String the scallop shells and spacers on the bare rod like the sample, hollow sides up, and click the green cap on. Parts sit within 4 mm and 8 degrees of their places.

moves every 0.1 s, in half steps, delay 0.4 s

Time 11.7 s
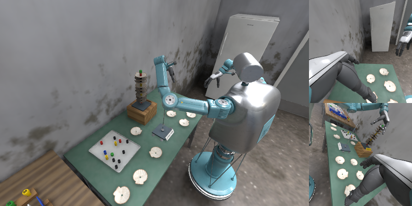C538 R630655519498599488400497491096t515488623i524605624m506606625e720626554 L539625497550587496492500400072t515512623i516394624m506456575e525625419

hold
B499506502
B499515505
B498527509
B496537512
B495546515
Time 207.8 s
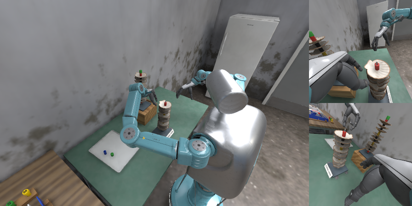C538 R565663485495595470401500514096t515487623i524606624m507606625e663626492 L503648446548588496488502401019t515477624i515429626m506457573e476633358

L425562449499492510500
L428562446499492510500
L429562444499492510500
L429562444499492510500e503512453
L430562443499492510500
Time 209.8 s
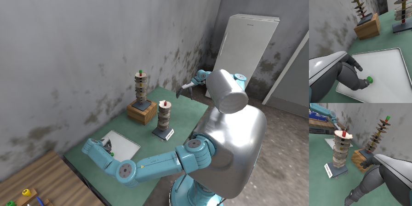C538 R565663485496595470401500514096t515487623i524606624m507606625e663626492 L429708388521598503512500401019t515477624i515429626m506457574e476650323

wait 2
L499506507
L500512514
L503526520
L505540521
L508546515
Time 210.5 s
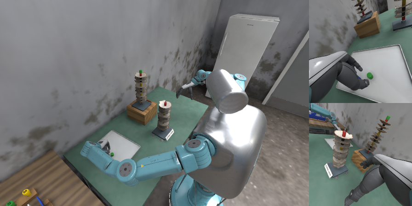C538 R565663485496595470401500514096t515487623i524606624m507606625e663626492 L428710387521598502512500401019t515477624i515429626m506457574e477651324

L507542510
L507534504
L506528503t500497500i500504500
L503520500t500492500i501509500
L503512500t500496500i501505500
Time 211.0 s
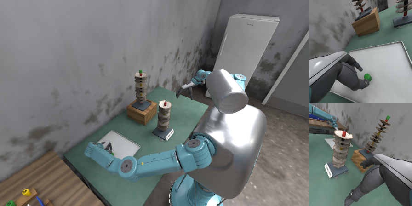C538 R565663485496595470401500514096t515487623i524606624m507606625e663626492 L429719391521598502512500401019t515477624i515429626m506457574e477655330

Lt500494499i501506499
Lt500499500i500503500
hold
Lt500497499i500505499
Lt501491498i501509497m500500497
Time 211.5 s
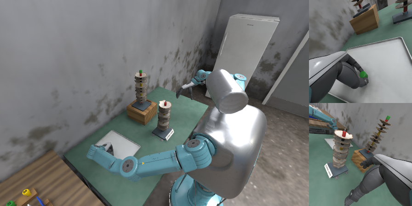C538 R565663485496595470401500514096t515487623i524606624m507606625e663626492 L430724392521598503512500401011t515472624i516435626m506457574e478658332

Lt501487496i502512495
Li502511496m500500497
Lt501486496m500500497
Li501511497m500500497
Lm500500497
L500498500m500500497
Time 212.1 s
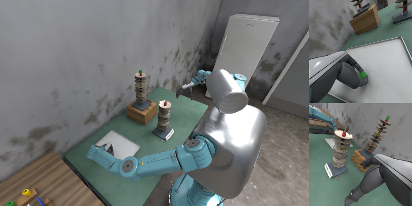C538 R565663485496595470401500514096t515487623i524606624m507606625e663626492 L430724392521598503512500401008t516471624i516439625m507456572e478658331

L501488501
L503472503t501488497i502513496m500500497
L512448511
L523428519e493466455
L539416531500502500500i502512496m500499498e493460455
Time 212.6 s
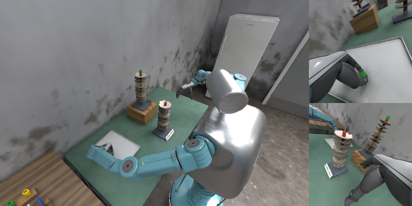C538 R565663485496595470401500514096t515487623i524606624m507606625e663626492 L430724392521598503512500401007t516470624i515438625m507456567e478658331

L552412538500504500500
L559414545501506499500
L565416547501506499500
L567420549500508500500
L568424550500508500500
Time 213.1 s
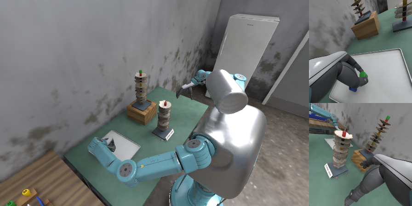C538 R565663485496595470401500514096t515487623i524606624m507606625e663626492 L434712395520598502512500401008t515470624i515439625m507456565e477652323

L571428550501508499500
L572428551501508499500e491474522
L575430551501508499500
L577432553499508499500
L577434553499508499500
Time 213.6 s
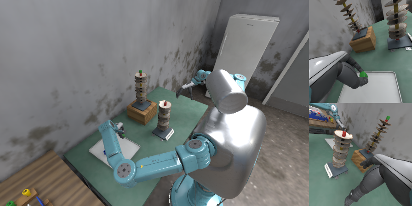C538 R565663485496595470401500514096t515487623i524606624m507606625e663626492 L452688408520598501506500400008t515470624i515439625m507455563e475645321

L577434553501508499500
L579436550501508499500
L579438550500508500500
L581438551500508500500e499466562
L582440553501508499500e502462562
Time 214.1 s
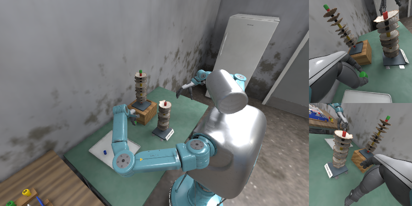C538 R565663485496595470401500514096t515487623i524606624m507606625e663626492 L472670421520598499499500400008t515470624i515439625m507455563e473639329

L584442551501508499500
L585446550500508500500
L585448550500506500500
L585454550501504499500t500487496
L575466543
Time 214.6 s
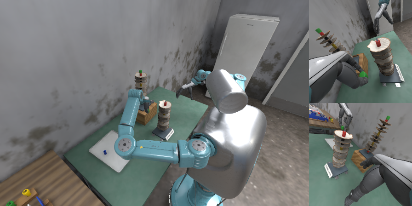C538 R565663485496595470401500514096t515487623i524606624m507606625e663626492 L494653434521598498491500400008t515470624i515439625m507455563e473631344

L562480536
L542494526500500500500
L525504515
L510504507
L504502501t501491498i501508498
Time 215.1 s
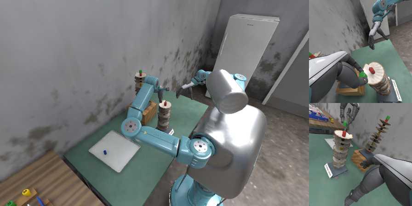C538 R565663485496595470401500514096t515487623i524606624m507606625e663626492 L516641447521598497487500401008t515470624i516439625m507455563e477623362

Lt501495499i501505499
Lm500500501
hold
Lt500494499m500500502
hold
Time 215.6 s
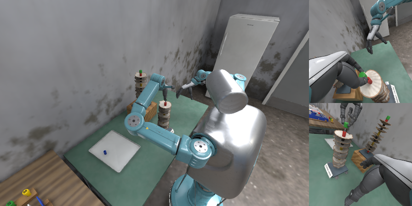C538 R565663485496595470401500514096t515487623i524606624m507606625e663626492 L522640450521598497487500401008t515470624i516439625m507455563e480622367

hold
Rt500507501i500491501m500494500 L501500499
Rt500513501i500485501m500489500 L503500500497500500500
Rt500513501i500486501m500488500 L503504500
Rt500511501i500488500m500488500 L501508501
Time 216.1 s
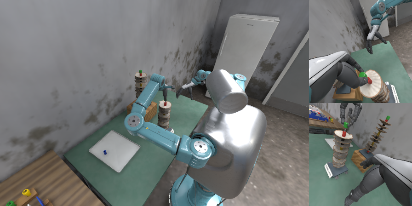C538 R565663485496595470401500514096t515487623i524606624m507606625e663626492 L522640450521598497487500401008t515470624i516438625m507455565e480622367

Ri500488500m500488500 L500512500
Ri500489500m500488500 L499514499
Rt500501498i500488500m500488500 L500514500
Rt500507499i500495500m500488500 L500514500t500496499i500504499
Rt500510500i500495500m500495500 L500510500t500499500i500501500
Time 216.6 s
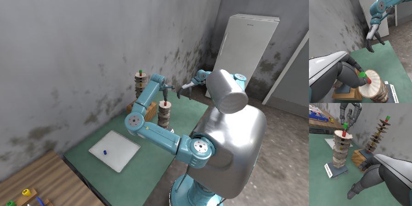C538 R565663485496595470401500514076t515501626i524590626m506593625e663626492 L523641450521598496486499401008t515470624i516438625m507455565e480622368

Rt500511500i500497500m500495500 Lt500501500i500499500
Rt500511500 L500502500t500502500i500499500
Rt500502500i500497500m500496500 Lt500502500i500498500
Rt500501500i500499500m500499500 Lt500503500i500498500
L500498500t500505500i500494500m500500501
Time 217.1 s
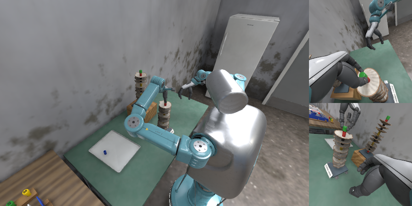C538 R565663485496595470401500514049t515511625i524575626m506576625e663626492 L523645450521598496487499401009t515470625i515437626m507455565e479624367

Rt500506499i500498499m500498499 L500490500m500499503e501488501
Rt500503500i500501500m500501500 L500482503501500499500m500501506e500486497
Rt500503500m500501500 L500478503507502501500m499501507
L501478501514502502500
L500478503521502504500
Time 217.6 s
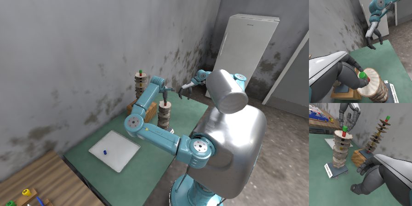C538 R565663485496595470401500514041t515517625i523572626m506573625e663626492 L523645450521598496487499401014t515474625i516434626m507455565e479624367

L500480506527500503500m500500502
L500482506521500504500
L500488506514500502500t501500500
hold
hold
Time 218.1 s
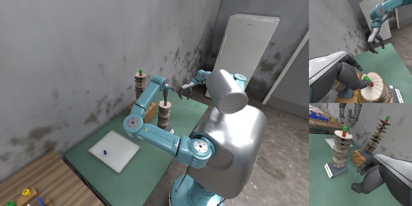C538 R565663485496595470401500514038t515521624i524573625m506573625e663626492 L523640451520598505485508401019t515477624i516430626m506456573e479622365

L500498500
hold
hold
hold
Lt504498500i499497500m500500501
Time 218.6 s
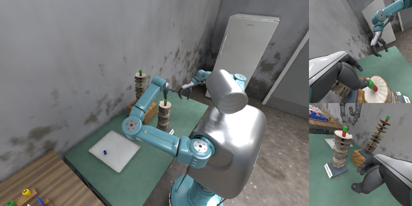C538 R565663485496595470401500514038t515521624i524573625m506573625e663626492 L523637453518597517485519403019t515477624i516430626m506456574e477624363

Lt527486498i500478499m499498517
Lt547465486i501451490m498473545
Lt547447469i506441479m497421545
Lt522439457i509454476m499401515
Lt496450461i509477484m500417482
Lt487470476i506491492
Lt490487490i503493493m501486488
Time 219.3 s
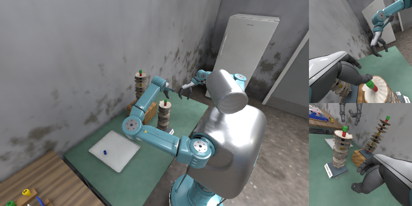C538 R565663485496595470401500514038t515521624i524573625m506573625e663626492 L523637453518597516485519403019t542465623i515407625m505454595e478623363

Lt494495497m500496496
L501506501t496498501
L503516503503500500500t497499500
L504528504507502501500
L506540503517502502500
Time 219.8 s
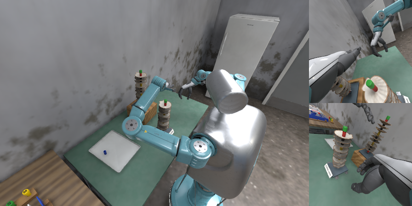C538 R565663485496595470401500514038t515521624i524573625m506573625e663626492 L523637453518597516485519403029t560398575i526360601m504348603e478623363

L507550504524500503500t499500500
L509556503527500503500t499500500
L509552503526502505500
L507548501523502505500t501500500
L506542503519502504500
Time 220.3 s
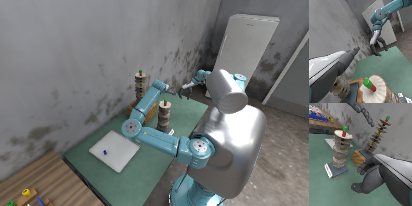C538 R565663485496595470401500514038t515521624i524573625m506573625e663626492 L524642454517596522484525404029t556396574i526357597m504347602e477628361

L506540503513500501500
L504536501507500501500
L501530501e503516494
L500522500e500506494
L499514501
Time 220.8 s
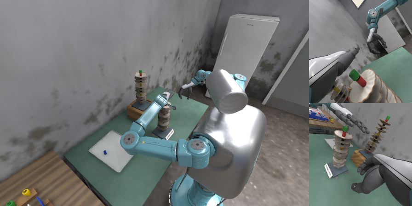C538 R565663485496595470401500514038t515521624i524573625m506573625e663626492 L526655455515589542482544412029t556396574i526357597m504347602e476643355

L500512500
L500510500
L500512500
L500516500
L500520500
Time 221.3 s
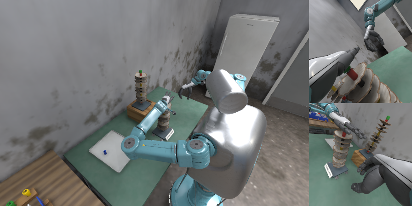C538 R565663485496595470401500514038t515521624i524573625m506573625e663626492 L526662455514588545482547414029t556396574i526357597m504347602e477647353

L500524500
L500526500
hold
L499524499
hold
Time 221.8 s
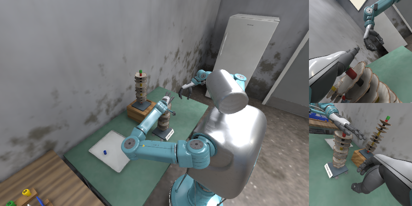C538 R565663485495595470401500514038t515521624i524573625m506573625e663626492 L526662455514588546482548414029t556396574i526357597m504347602e477648353

hold
L500520500
R497498500 L500514500
R491494495 L500506500
R484488488 L500496500
R468474476503498500500 L499486499
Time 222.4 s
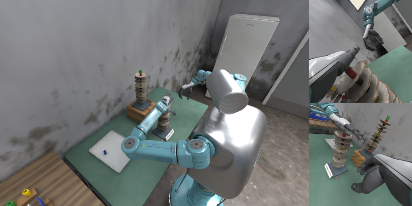C538 R565663485496595470401500514038t515521624i524573625m506573625e663626492 L526663455514588545481547414029t556396574i526357597m504347602e477648353

R452462463503494500500 L494476495
R438452452504492498500 L477462481
R432446447506490500500 L459456464
R427444443506490500500 L440460447
R427444443507488501500 L427472437
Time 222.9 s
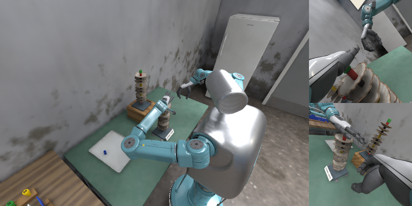C538 R562660483496595470401500514038t515521624i524573625m506573625e659625494 L526662455514589544482546413029t556396574i526357597m504347602e477647353

R426450441506488500500 L417482433
R427454440506490500500e405458496 L414490433
R432464441504492501500e413460487 L412494436
R437476444504492501500e422468484 L412494439
R448496451e439482486 L412494445
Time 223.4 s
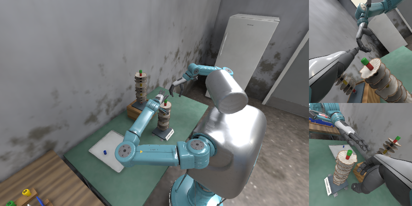C538 R542645468499597476400500503038t515521624i524573625m506573625e637616499 L512652443514588545482547414029t556396574i526357597m504347602e473640339

R459512459501498501500e453490489 L414492449
R475526471 L427490458
R487530482t500503500i500497500m500497500 L441486469
R497528492t500509500i500491500m500492500 L460492479
R499516499t500512500i500488500m500488500 L476494488
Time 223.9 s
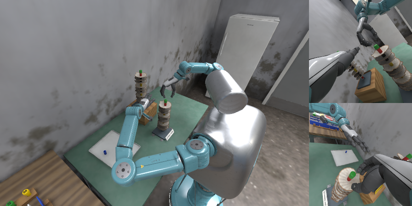C538 R525639454501598479400500497038t515521624i524573625m506573625e615608497 L488650428514588545482547414029t556396574i526357597m504347602e475637318

R501506499t500509500i500491500m500491500 L490498493
R500502500t500504499i500498499m500498499
Rt501506498i500498499m500499499
Rt501509497i499497498m500497498
hold
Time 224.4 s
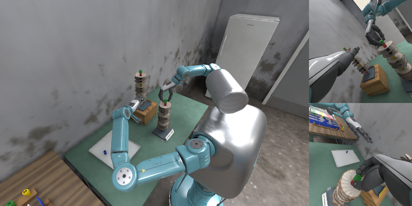C538 R523645450501598479400500497020t515530625i524564626m506564625e610609496 L476647421514588545482547414029t556396574i526357597m504347602e476637312

Rt500509498i499496499m500496499
hold
hold
Ri500496499
hold
hold
R500498500
R500496500
hold
R499496499
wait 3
R500500500t501505499i500498500m500498499
R500502500t500501500i500501500m500500501
Rt500499500m500501500
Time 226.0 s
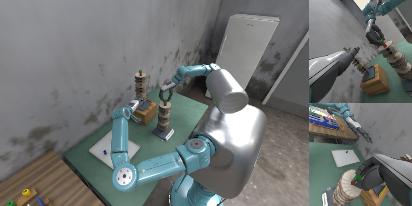C538 R523645450501598479400500497016t515531624i524562625m507562625e610609496 L476647421514588545482547414029t556396574i526357597m504347602e476637312

R500500500t500498500i500502500m500502500
R500492503t500498500i500502500m500503500
R502480507t500501500i500499500m500500499
R513466518t500495500i500505500m500504500
R526458530500502500500t500490500i500511500m500510500
R547462547500504500500t500484499i500517500m500516500
R564472557500508500500t500482500i500518500m500518500
R574484564500510500500t500482500i500518500m500518500e587508510
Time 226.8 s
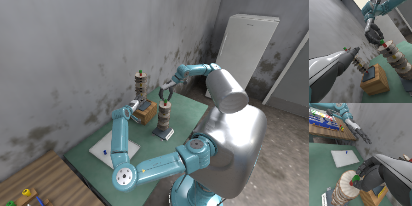C538 R523643451500598479400500497021t515529625i524564625m507565625e610608496 L476647421514588545482547414029t556396574i526357597m504347602e476637312

R580492564499512499500t500483500i500516500m500516500e592508504
R580496564500512497500i500511500
R581496563501512499500 L500498500
R580494561501512499500
R574492559500510500500
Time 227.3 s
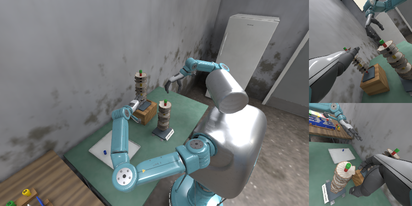C538 R536635463499598479400499502061t515509625i524585625m507585625e626609498 L476647421514588545482547414029t556396574i526357597m504347602e476637312

R561492549499506499500
R546492538
R532492524
R520494516
hold
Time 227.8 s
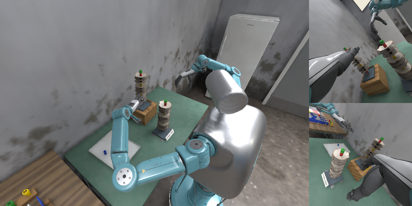C538 R559633480496598479401499513083t515498624i524596625m507596625e649614496 L476647421514588545482547414029t556396574i526357597m504347602e476637312

hold
hold
hold
hold
hold
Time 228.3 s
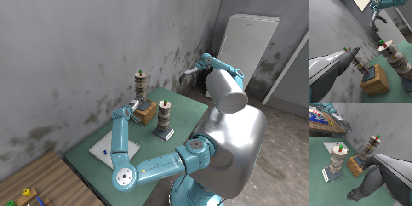C538 R565632485497598479401500514083t515498624i524596625m507596625e655617495 L476647421514588545482547414029t556396574i526357597m504347602e476637312

hold
hold
hold
hold
hold
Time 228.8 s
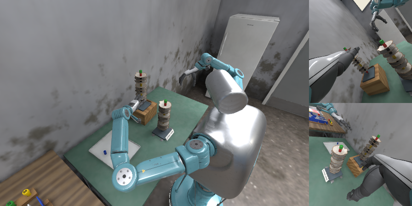C538 R565632485497598479401500514083t515498624i524596625m507596625e655617495 L476647421514588545482547414029t556396574i526357597m504347602e476637312

hold
hold
hold
hold
hold
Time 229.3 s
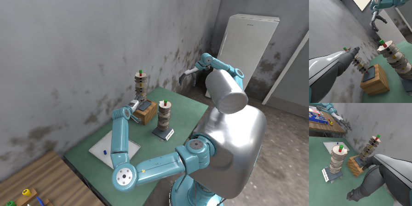C538 R565632485497598479401500514083t515498624i524596625m507596625e655617495 L476647421514588545482547414029t556396574i526357597m504347602e476637312

done
